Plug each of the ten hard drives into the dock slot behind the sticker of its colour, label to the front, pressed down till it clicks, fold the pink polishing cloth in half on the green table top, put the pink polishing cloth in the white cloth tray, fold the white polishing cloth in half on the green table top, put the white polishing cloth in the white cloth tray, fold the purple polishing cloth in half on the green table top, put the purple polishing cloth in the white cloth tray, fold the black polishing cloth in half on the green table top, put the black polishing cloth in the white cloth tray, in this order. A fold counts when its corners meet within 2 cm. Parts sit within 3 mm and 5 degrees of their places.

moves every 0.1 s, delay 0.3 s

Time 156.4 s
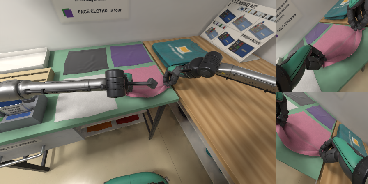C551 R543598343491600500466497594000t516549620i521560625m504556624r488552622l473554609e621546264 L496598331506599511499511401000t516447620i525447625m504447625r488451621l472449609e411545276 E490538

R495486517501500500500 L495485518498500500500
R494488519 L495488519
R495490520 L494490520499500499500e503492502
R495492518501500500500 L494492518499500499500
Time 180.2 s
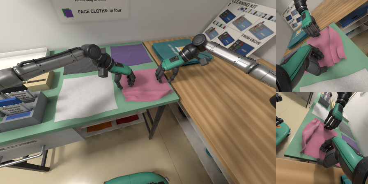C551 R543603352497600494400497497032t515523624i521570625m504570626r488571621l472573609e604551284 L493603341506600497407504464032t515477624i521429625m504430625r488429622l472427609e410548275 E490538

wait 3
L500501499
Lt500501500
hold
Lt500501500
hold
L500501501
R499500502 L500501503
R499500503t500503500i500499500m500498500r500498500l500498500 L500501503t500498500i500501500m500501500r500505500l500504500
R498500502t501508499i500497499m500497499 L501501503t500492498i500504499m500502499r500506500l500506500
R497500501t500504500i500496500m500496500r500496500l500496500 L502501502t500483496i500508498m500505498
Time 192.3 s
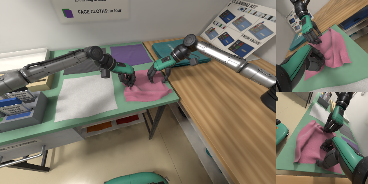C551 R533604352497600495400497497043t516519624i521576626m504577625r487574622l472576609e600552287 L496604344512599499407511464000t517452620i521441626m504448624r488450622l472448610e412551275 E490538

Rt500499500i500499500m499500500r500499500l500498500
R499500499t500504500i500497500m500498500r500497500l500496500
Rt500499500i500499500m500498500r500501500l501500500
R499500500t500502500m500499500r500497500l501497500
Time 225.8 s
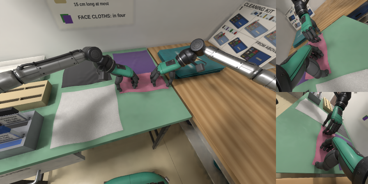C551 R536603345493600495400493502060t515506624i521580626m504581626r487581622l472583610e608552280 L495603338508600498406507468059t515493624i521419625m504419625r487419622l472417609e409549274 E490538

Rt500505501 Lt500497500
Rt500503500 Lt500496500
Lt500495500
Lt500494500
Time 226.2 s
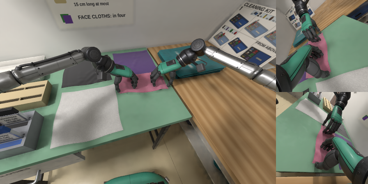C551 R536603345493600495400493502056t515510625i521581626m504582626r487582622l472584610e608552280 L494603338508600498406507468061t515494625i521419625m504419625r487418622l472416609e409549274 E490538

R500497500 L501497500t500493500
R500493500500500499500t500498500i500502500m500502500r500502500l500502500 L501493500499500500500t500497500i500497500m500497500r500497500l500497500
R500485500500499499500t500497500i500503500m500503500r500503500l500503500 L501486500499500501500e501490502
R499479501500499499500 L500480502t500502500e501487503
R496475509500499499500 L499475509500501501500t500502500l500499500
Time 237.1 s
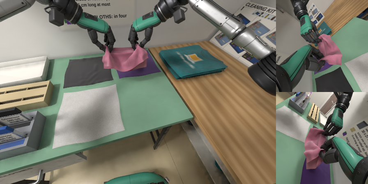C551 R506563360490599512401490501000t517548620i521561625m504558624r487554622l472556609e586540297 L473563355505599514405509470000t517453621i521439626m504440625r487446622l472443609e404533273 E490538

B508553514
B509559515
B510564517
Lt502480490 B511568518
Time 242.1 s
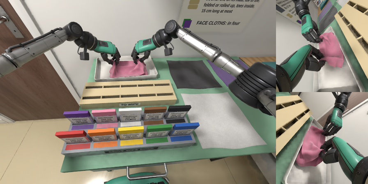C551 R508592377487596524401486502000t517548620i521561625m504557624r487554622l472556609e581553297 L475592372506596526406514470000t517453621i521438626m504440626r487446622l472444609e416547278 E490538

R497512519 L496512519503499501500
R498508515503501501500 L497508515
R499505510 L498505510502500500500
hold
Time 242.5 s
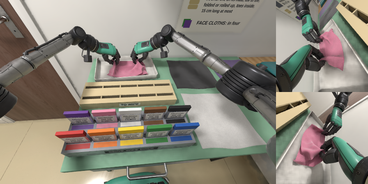C551 R507599386486595527401485502000t517548620i521561625m504557624r487554622l472556609e572553300 L473599381505595530406515470000t517453621i521438626m504440626r487446622l472444609e425549281 E490538

R500500501501500500500 L499501501
hold
L500500500
hold
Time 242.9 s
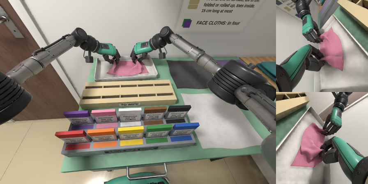C551 R506600388486595529401485502000t517548620i521561625m504557624r487554622l472556609e569553300 L473600383505595531406515470000t517453621i521438626m504440626r487446622l472444609e429549283 E490538

L500500500501500500500
R498501498500499504500 L502501499502501497500
R497503497501498507500 L503503498503502494500
R498505498501498505500 L502504498
R499504499500499502500t501514493i499483494 L500503499
R499503499t500509497i499486496m501496499 L500503500500500499500t501487494i499515495m500508497l500499500
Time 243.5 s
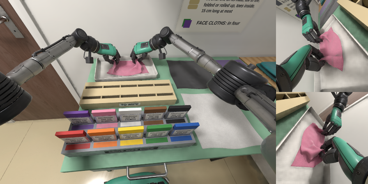C551 R506600388482594529402481501000t517548620i521561625m504557624r487554622l472556609e570555300 L474600383508594533406518471000t517453621i521438626m504440626r487446622l472444609e428551282 E490538

Rt500505498i499489496m501498499 Lt499500500i500509498m500505499r500498500l500497500
R500501500t499503499i499490497r500499500l500499500 L501502500t499509503i500505500m500502500r500496500l500496500
Rt499501500i499491497m500498499 Lt499513503i500501500m500499500r500494500l500494500
R501500500t499498501i500493498m500499500r500501500l500501500 L499500499t499512502
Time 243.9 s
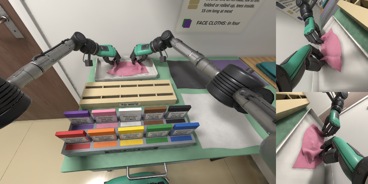C551 R505602387479593529402478500000t517548621i521561626m504557625r487554622l472556609e569556300 L474601383512593534406522472000t516454621i521439626m504441626r487446622l472444609e428552282 E490538

R503499500t498491502i500498499m500502500r500505500l500505501 L497498499t499506501r500498500l500498500
R504499500t498486503i500503500m500506501r500508500l500508500 L496498500t500504500i500496500m500496500r500496500l500496500
R504499500i500502500m500504500r500506500 L497498500t500500499i500498500m500498500r500498500l500498500
R504499500t500490501i500506500m500506500r500508500l500508500 L497499500t500504500i500495500m500495500r500495500l500495500
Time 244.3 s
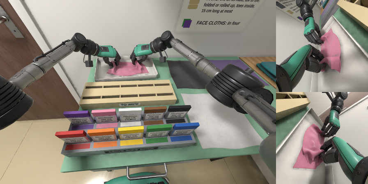C551 R506602388479593529402478500000t516544622i521559625m504557625r487554622l472557609e569556299 L474602383512593534406522472012t515467625i521441626m504440626r487440621l472438609e428552281 E490538

R505498501t500496500i500502500m500502500r500503500l501503500 L497499500t500501500i500498500m500498500r500498500l500498500
R505498501t500494500i500507500m500506500r500506500l501506500 L497499500t500506500i500494499m500494499r500494500l500494500
R505498500t500497500i500503500m500502500r500502500l500502500 L497498500t500502500i500498500m500499500r500498500l500499500
R504499500t500494500i500506500m500506500r500506500l500506500 L497498500t500506500i500494500m500494500r500494500l500494500
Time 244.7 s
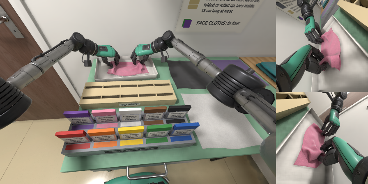C551 R507602388479593529402478500019t515530624i521563625m504564625r487564622l472567609e570556299 L472601383512593534406522472020t515471624i521436626m504436626r487435621l472433609e428552282 E490538

R504499500t500497500i500502500m500503500r500503500l500503500 L497498500t500502500i500498500m500498500r500498500l500498500
R504499500t500494500i500506500m500506500r500507500l500506500 L497499500t500506500i500494500m500494500r500494500l500494500
R504499500t500497500i500503500m500502500r500503500l500502500 L496499500t500502500i500498500m500498500r500499500l500498500
R504499500t500494500i500506500m500506500r500506500l500506500 L497499500t500507500i500494500m500494500r500494500l500494500
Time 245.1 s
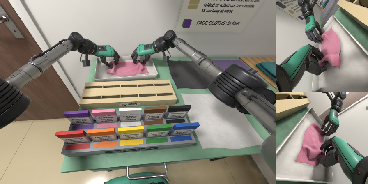C551 R509601388479593529402478500030t515525624i521569625m504569625r487570622l473572609e571556299 L471601383512593534406522472030t515475624i521431625m504431625r487430622l472428609e427552282 E490538

R504499501t500497500i500502500m500503500r500502500l500503500 L497499500t500502500i500498500m500498500r500498500l500498500
R504499501t500493500i500506500m500506500r500506500l500506500 L497499499t500507500i500494500m500494500r500493500l500494500
R503499500 L497499499i500495500m500495500l500495500
L498499500
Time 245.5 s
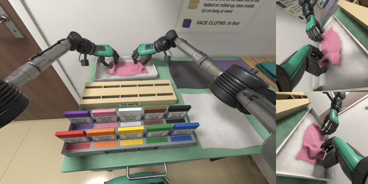C551 R511601388479593529402478500041t515519624i521575625m504575625r487576622l472578609e572556299 L469601383512593534406522472040t515481624i521426625m504426625r487425622l472423609e427552281 E490538

R501499500l500501500
hold
hold
hold
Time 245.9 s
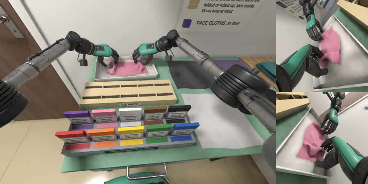C551 R512601388479593529402478500049t515514624i521579625m504579625r487580622l472581609e572555299 L469601383512593534406522472049t514485624i521421625m504421626r487420622l472418609e427552281 E490538

R500498499497505500500 L500498499499502501500
R500496499494510499500 L500496499498503503500
R500493500493513499500 L501492499497503503500
R499490500492513499500t500503500i500498500m500498500r500497500l500497500 L501489499497503503500
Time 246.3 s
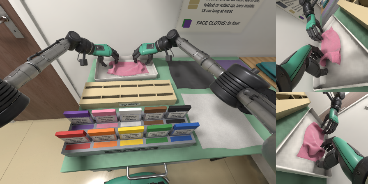C551 R512600388481594528403478505050t515514624i521579625m504579625r487580622l472582609e572555299 L469600383511594533406521474050t514485624i521421625m504421626r487420622l472418609e428551282 E490538

R499487499492513499500t500509500i500492500m500492500r500491500l500492500e508489501 L501485498497503503500
R500484498492513499500t500512500i500488500m500488500r500488500l500489500 L501484496497503503500
R501483494493513500500t501504500i500498500m500499500r500495500l500496500 L505486491497503503500
R501483490493513500500t501513497i500494499m500498499r500496500l500496500 L509491486497504503500
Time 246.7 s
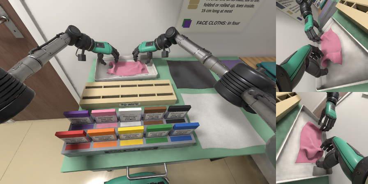C551 R512596388487597520405482526039t515520624i521574625m504574625r487574622l472576609e575553299 L469596382508595529404515477050t514485624i521421625m504421626r487420622l472418609e432547284 E490538

R502488486492513499500t500502500i500497500m500497500 L511497482497504503500e480499494
R502495482492512499500t500501501 L512502481497503503500
R502503483492512499500t500497501i500501500m500501500 L511506483497503503500
R502507488492513499500t501511498i500494499m500498500 L509508486497504503500
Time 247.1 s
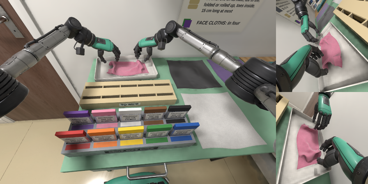C551 R513591384490599513411486542024t515529623i521568625m504570625r487568622l472571609e581549298 L472593378506597525402511481050t514486624i521421625m504421626r487420622l472418609e427545283 E490538

R501509494492513499500t500501500i500499500m500499500 L506509492497504502500
R500509498492513500500t500504499i500498500m500498500 L503509496497503502500
R499507500492513499500t499494501i500503501 L502507499497503503500
R500504501492512499500 L501504500497503503500
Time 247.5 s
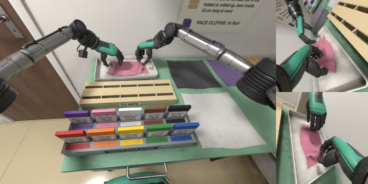C551 R514593379493600503420493559018t516532623i521564625m504567625r487568622l472570609e586548296 L475596372503598521401506486050t514486624i521421625m504421626r487420622l472418609e425546282 E490538

R500501500495507499500
R500501500498503500500
hold
hold
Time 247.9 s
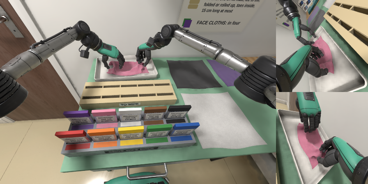C551 R513596378494600494430500572025t515527624i521567626m504567625r487568622l472570609e584547297 L476598371500598517401502489050t514486624i521421625m504421626r487420622l472418609e430545283 E490538

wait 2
R500502499 L500502499
R500505498 L500504499
R501510498e501500499 L500508500
R501513498 L500509500
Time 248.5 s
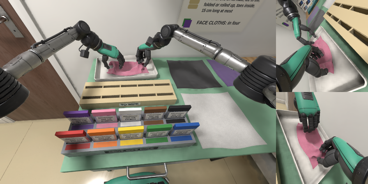C551 R513596378493600494430500572025t515527624i521567626m504567625r487568622l472570609e584548297 L476598371500598517401502489050t514486624i521421625m504421626r487420622l472418609e430546283 E490538

R501511499 L500508500
R501508499 L499506500
R500503500 L500503500
hold
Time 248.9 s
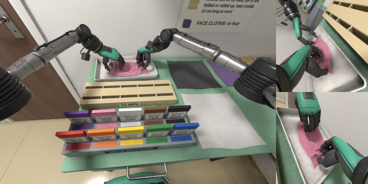C551 R513601378493600494430500572025t515527624i521567626m504567625r487568622l472570609e584549297 L476602371500598517401502489050t514486624i521421625m504421626r487420622l472418609e431547284 E490538

R500500499
hold
hold
hold
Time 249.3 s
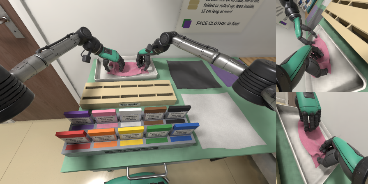C551 R514602378493600494430500572025t515527624i521567626m504567625r487568622l472570609e584549297 L476603371500598517401502489050t514486624i521421625m504421626r487420622l472418609e431548284 E490538

R499501499 L500501500
R498502499t500502500i500497500m500498500r500497500l500497500 L500502500
R499502499t501503499m499500500r500494500l500494500
Rt501509498i500495499m500499500l500494500
Rt500501500i500499499m500501500r500498500l500498500
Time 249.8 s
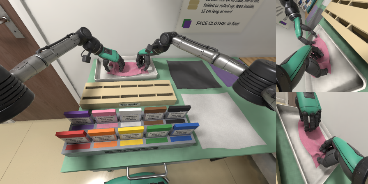C551 R513603378493600494430500572023t515528624i521565626m504566625r487566622l472568609e584550297 L476603372500598517401502489050t514486624i521421625m504421626r487420622l472418609e432548284 E490538

Rt500504500i500497499m500499500r500497500l500497500
Rt500497501i500502500r500503500l500503500 Lt501500500
Rt500501500i500500501r500499500l501499500
Rt501508498i500496499m500498499r500498500l501498500
Rt500500501i500498501m500497501r500499500l500499500
Rt500503499i500499499m500499500r500498500l500498500
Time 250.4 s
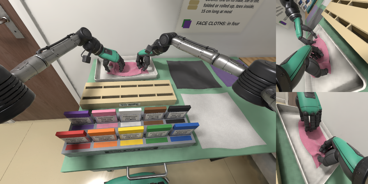C551 R513603378493600494430500572017t515532624i521563625m504565625r487562622l472564609e584550297 L476603372501598517401503489050t515486624i521421625m504421626r487420622l472418609e432548284 E490538

Rt500508498i500496499m500497500r500498500l500498500
Rt499497501i500501500m500499500r500502500l500502500
Rt499496502i500501501m500498500r501500500l500501500 Li500499500
Rt500498501r500497500l500497500
Rt501510497i500495499m500497499r500495500l500495500
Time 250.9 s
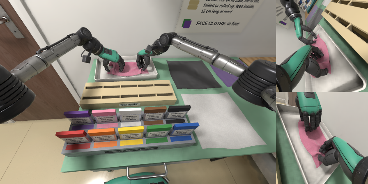C551 R513603378493600494430500572006t516539622i521559624m504562625r487559622l473561609e584550297 L476603372501598517401503489050t515486624i521421625m504421626r487420622l472418609e432548284 E490538

Rt502518494i499491497m500495499
Rt500499501i500497500m500496500r500500499l500499500
Rt500500501i500499500m501500500r500499500l500499500
Rt501510496i500493498m500498499r500498500l500498500
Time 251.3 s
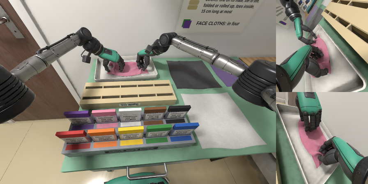C551 R513603378493600494430500572001t516542622i521557624m504559624r487557622l472559609e584550297 L476603372501598517401502489050t515486624i521421625m504421626r487420622l472418609e432548284 E490538

Rt502516494i500492497m500497499r500497500l500497500
Rt502516494i499491497m500496499
Rt503523489i499486495m500494498
Rt503525488i499485494m500493497r500499500l500499500
Rt503525487i499484493r500498500l500499500
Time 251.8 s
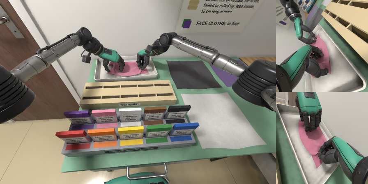C551 R513603378493600494430500572000t516542623i521557625m504557624r487554621l472556609e584550297 L476603372501598517401502489050t515486624i521421625m504421626r487420622l472418609e432548284 E490538

Ri499483493l500499500
Rt503525487l500499500
Li501499501
Rm501494498
hold
Rr500499500 Li500499500
Rt502525487l500499500
hold
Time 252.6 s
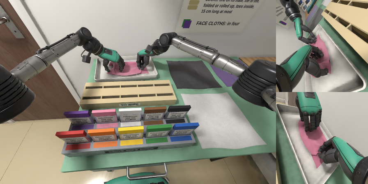C551 R513603378493600494430500572000t516543623i523557625m504554624r487551621l472554609e584550297 L476603372501598517401503489050t515486624i521421626m504421626r487420622l472418609e432548284 E490538

R500499500500504500500
R500497499499508501500
R500494498499510501500
R502492498499511501500
R503493495499511501500
R505494492499511502500 Li500499499
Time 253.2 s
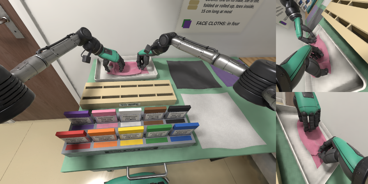C551 R513602377492599494437500578000t516543623i523557625m504554624r487551621l472553609e585549296 L476603372501598517401503489050t515486624i521421626m504421626r487420622l472418609e432548284 E490538

R506497491499510502500
R506498492499510501500
R504500494499510501500
R503499496499510501500
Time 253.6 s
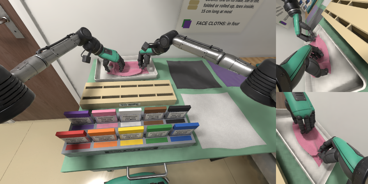C551 R515599375489599494449499586000t516544623i523557625m504554624r487551621l472553609e590548294 L476603372501598517401503489050t515486624i521421625m504421626r487420622l472418609e432548284 E490538

Li500500501
R500500499500502500500
R500500500
hold
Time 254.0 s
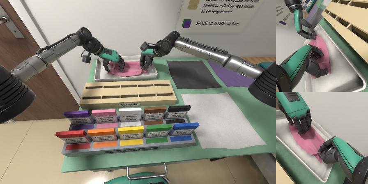C551 R516599373487599495461500592000t516544622i523557625m504554624r487551621l472553609e593548293 L476603372500598517401502489050t515486624i521420625m504421626r487420622l472418609e432548284 E490538

R500500500501500500500 Li500501500
R499503501505499500500
R497506502510497500500
R497507501513496500500
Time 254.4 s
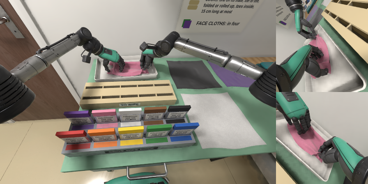C551 R516599373487599495462500592000t516544622i523557625m504554624r487551621l472553609e593548293 L476603372501598517401503489050t515486624i521420626m504421626r487420622l472418609e432548284 E490538

R498507499512496501500e510503494
R499506499508497501500t502517492i497487495m500497498r500502500l500502500
R500504500t500504499i498494498m500501500r500505500l500505500
R499502500t499494502i498499500m500503501r500506500l500505500
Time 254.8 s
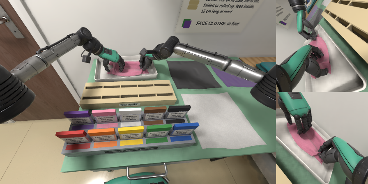C551 R515602374487599508458487590000t516544622i523557625m504554624r487551621l472553609e595549291 L476603372501598517401503489050t515486624i521420626m504421626r487420622l472418609e431548284 E490538

R500501500500499500500t500491502i499501500m500505501r500506500l500506500
R500500501500495500500t500489501i499503500m500505501r500505500l501505500
R502500502500490500500t500491501i500502500m500502501r500502500
R503500502500488500500t500489501i500504500m500503500r500504500l500504500
